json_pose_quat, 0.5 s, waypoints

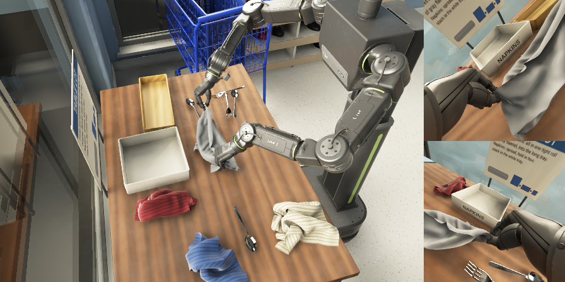R 584 -144 934, -1 34 -94, 100 9 2, 0, tips 13 34 105, 19 44 106, 3 38 106, -11 38 102, -23 40 92. L 575 102 863, 1 -7 -100, -99 14 -2, 0, tips 11 -38 104, 19 -45 106, 2 -40 105, -11 -39 103, -23 -40 92. Base. Camera 789 919 1906, -14 -66 -74, -97 24 -3
{"right": {"position": [0.584, -0.144, 0.934], "rotation": [0.122, -0.664, -0.727, -0.124], "gripper": 0.000, "thumb": [0.013, 0.034, 0.105], "index": [0.019, 0.044, 0.106], "middle": [0.003, 0.038, 0.106], "ring": [-0.011, 0.038, 0.102], "little": [-0.023, 0.040, 0.092]}, "left": {"position": [0.575, 0.102, 0.863], "rotation": [0.019, 0.657, -0.753, 0.030], "gripper": 0.000, "thumb": [0.011, -0.038, 0.104], "index": [0.019, -0.045, 0.106], "middle": [0.002, -0.040, 0.105], "ring": [-0.011, -0.039, 0.103], "little": [-0.023, -0.040, 0.092]}, "base": [0.000, 0.000, 0.000]}

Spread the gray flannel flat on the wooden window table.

{"right": {"position": [0.562, -0.110, 0.953], "rotation": [0.106, -0.650, -0.738, -0.146], "thumb": [0.018, 0.070, 0.083], "index": [0.015, 0.022, 0.095], "middle": [0.005, 0.028, 0.099], "ring": [-0.011, 0.039, 0.102]}, "left": {"position": [0.542, 0.101, 0.965], "rotation": [-0.011, 0.628, -0.772, 0.098], "thumb": [0.017, -0.069, 0.086], "index": [0.016, -0.024, 0.096], "middle": [0.005, -0.033, 0.100]}}
